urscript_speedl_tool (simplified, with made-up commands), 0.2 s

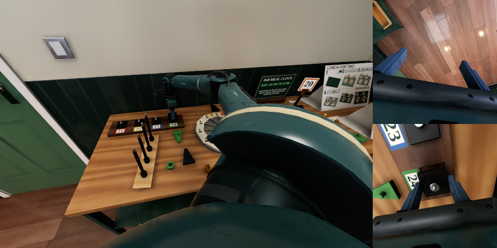R -84 450 624, -1 100 -1, -18 1 98, 54. L -473 282 -277, -1 100 0, -50 0 -86, 110. Base. Head -53 40. Camera 503, 0 64 76, 100 0 0

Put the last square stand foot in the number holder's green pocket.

right: speedl(in_tool([0.009, 0.007, 0.005, 0.00, 0.00, 0.00]), a=5)
right: rq_move(163)
left: speedl(in_tool([0.000, 0.000, 0.000, 0.00, 0.00, 0.00]), a=5)
left: rq_move(0)
set_base([0.000, 0.000, 0.00])
set_head([0.00, 0.00])
